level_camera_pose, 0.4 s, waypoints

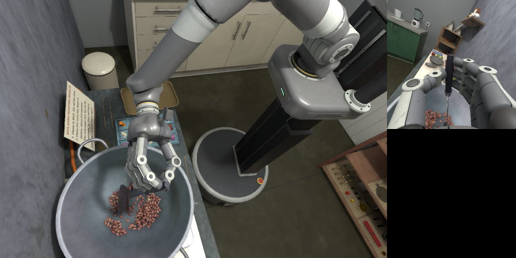R 1 512 136, 20 9 -98, -89 -40 -22, 9, tips 0 -22 175, 30 11 178, 0 11 178, -30 11 177. Base. Camera 950, 16 86 49, 98 -18 0
R500628284520509402411460478009t500500500i500500500m500500500r500500500 B500500500

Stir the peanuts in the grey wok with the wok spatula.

R495627282519489403415449489000t500529486i500485493m500482491r500487494
